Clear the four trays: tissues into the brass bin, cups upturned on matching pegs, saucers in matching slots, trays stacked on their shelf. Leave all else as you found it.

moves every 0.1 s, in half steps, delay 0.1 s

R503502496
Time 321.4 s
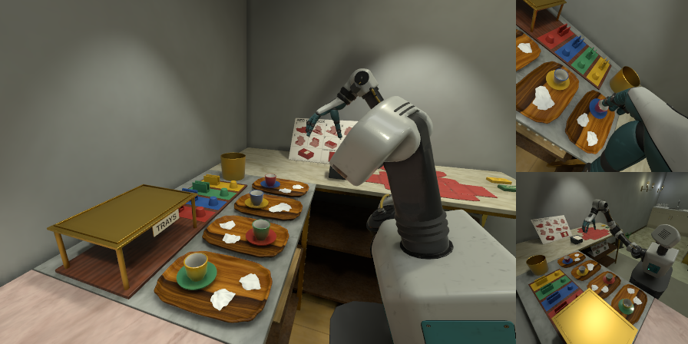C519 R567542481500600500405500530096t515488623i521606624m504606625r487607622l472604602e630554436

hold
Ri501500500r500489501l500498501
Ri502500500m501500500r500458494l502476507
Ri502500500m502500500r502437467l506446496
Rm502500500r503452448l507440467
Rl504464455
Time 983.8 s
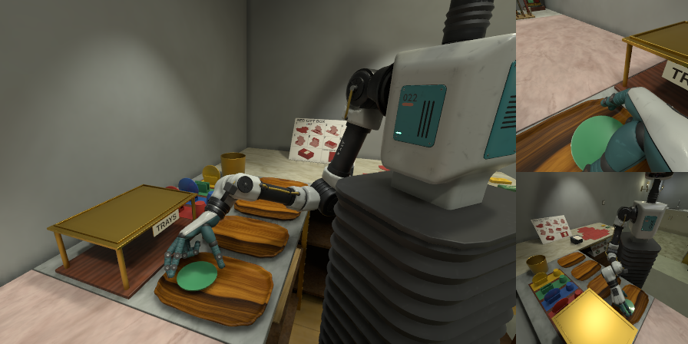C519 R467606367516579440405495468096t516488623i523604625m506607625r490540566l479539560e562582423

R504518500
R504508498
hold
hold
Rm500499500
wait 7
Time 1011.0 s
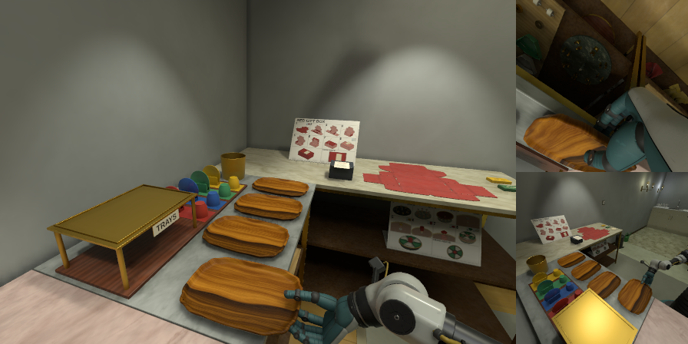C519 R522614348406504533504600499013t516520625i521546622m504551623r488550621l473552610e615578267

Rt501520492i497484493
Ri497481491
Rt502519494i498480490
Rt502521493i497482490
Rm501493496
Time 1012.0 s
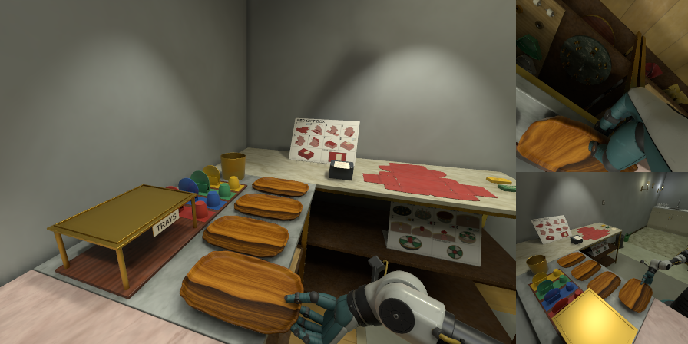C519 R522613348406504533504600499001t516528623i521544623m506544624r489547620l473549610e615578267

R504488500m499492495
R504474500
R504460501
R502444504502496502500
R501434510502492502500
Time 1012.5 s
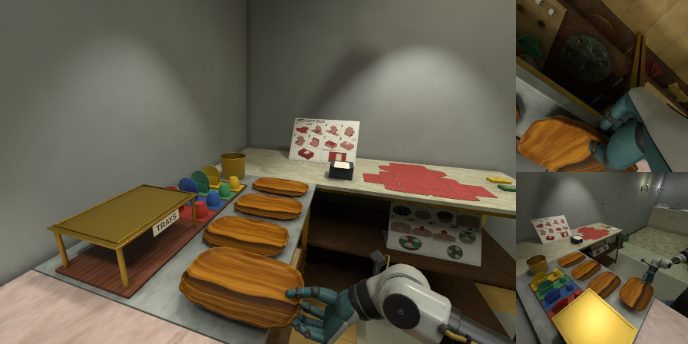C519 R522608348406505533504600498001t516528623i521544623m504544624r489547620l473549610e617577268

R497428523500480500500
R495424537500468498500
R492424547501460496500
R492426549503456496500t503521494i497482490m501491495
R490428550501454496500
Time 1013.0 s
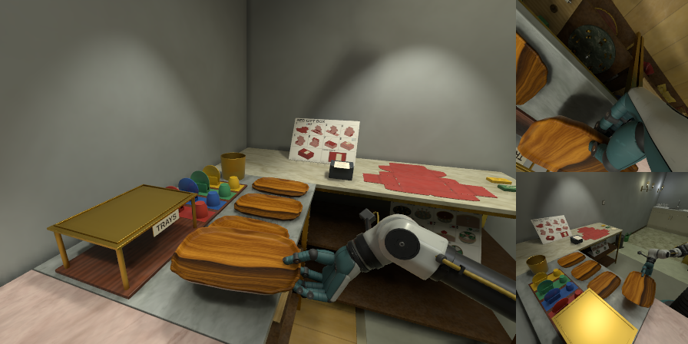C519 R520591354401507514507600500001t516528623i521544623m504544624r489547620l473549610e618569283

R490428552501452494500
R490430550501454494500m501491494
R489438544501458496500
R492452531502468498500
R494468519502480500500
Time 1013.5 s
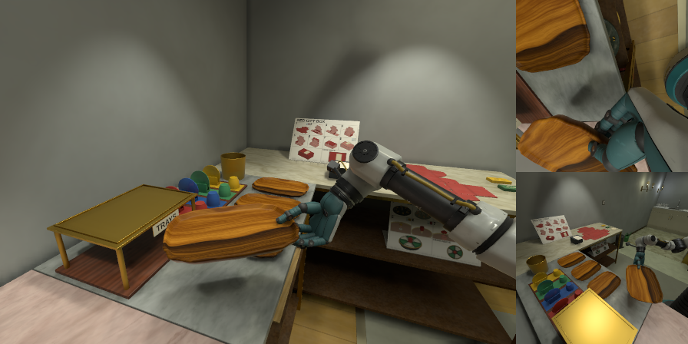C519 R517573365404512475511599505001t516528623i521543623m504543623r489547620l473549610e599551302

R499486508500490500500
hold
hold
R504500500500502502500
Rt502521493m502490493
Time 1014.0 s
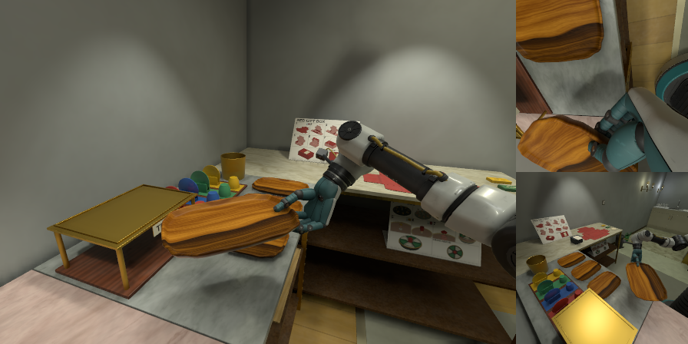C519 R516569367407513465512599506001t516528623i521543623m504543623r489547620l473549610e591543306

hold
hold
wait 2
R506502499
Rt501520494i497482489
hold
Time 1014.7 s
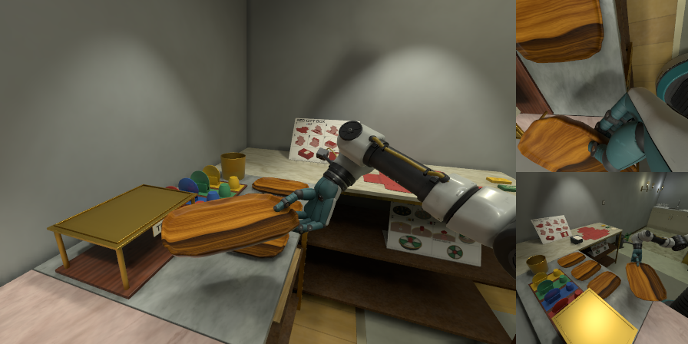C519 R516569367407513466512599507001t516528623i521543623m504543623r489547620l473549610e592543306

R504502500
Rm502489492
hold
B500499501
B501496503
B501491505
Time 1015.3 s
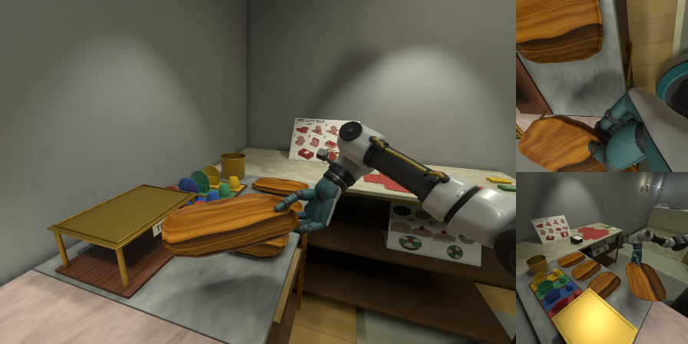C519 R516569367407513466512599507001t516527623i521543623m504543623r489547620l473549610e592543306

B502487508
B502482511
B503478514
B504474517
Ri497481488m502488491 B505470520
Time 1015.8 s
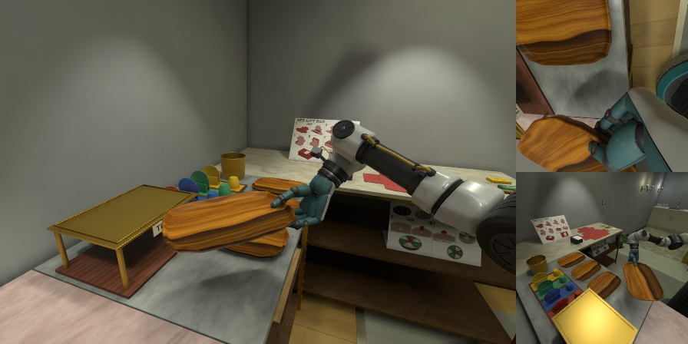C519 R514569372408513462511599507001t516527623i521543623m504543623r489547620l473549610e592543313

B505466522
B506462524
B506459527
B507455529
B507452531
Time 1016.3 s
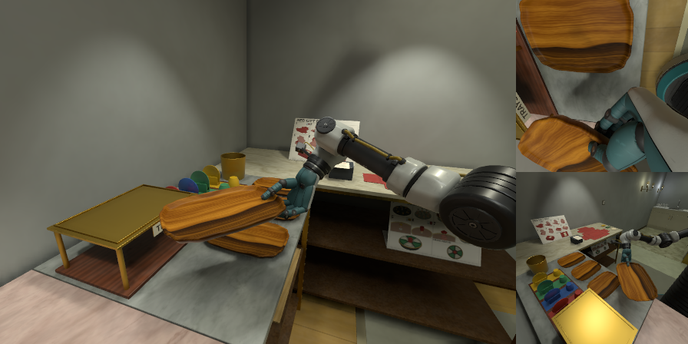C519 R508569383412513454511599508001t516527623i520543623m504543623r489547620l473549610e592543331

B508450532
B508447536
B508444538
B507443539
B508442539
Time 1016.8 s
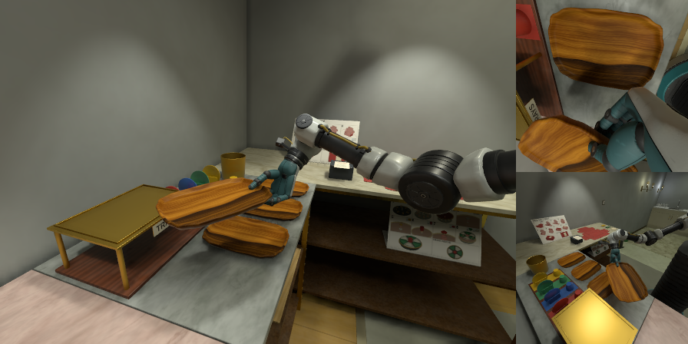C519 R500569399419513443509599509001t516527623i520543623m504543623r489547620l473549610e587543355

B510440539
B511439538
B512438539
B512437540
B511437540
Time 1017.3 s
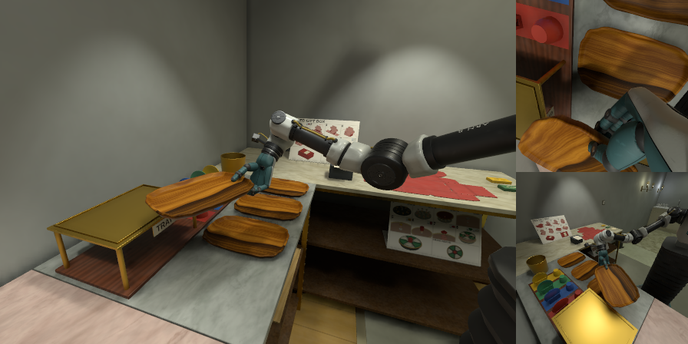C519 R486569413429513431508599511001t516527623i520543623m504543623r489547620l473549610e579543383

Ri497481488m502487490 B510437540
B511437541
B511439540
B510441539
R506490487 B509443538
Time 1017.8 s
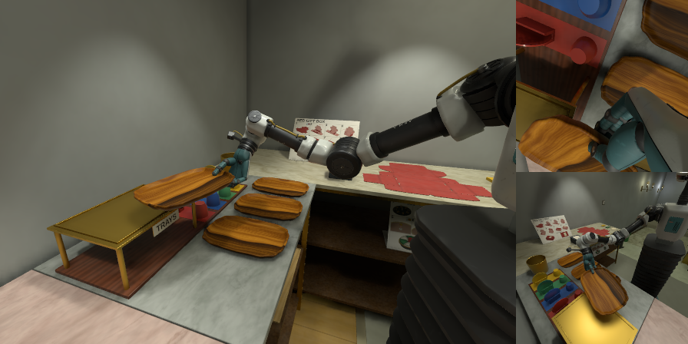C519 R470570428440513421507599511001t516527623i521542623m504543622r489547620l473549610e569546412

R507494493 B509444537
B509446535
B509448534
B508451533
B507454531
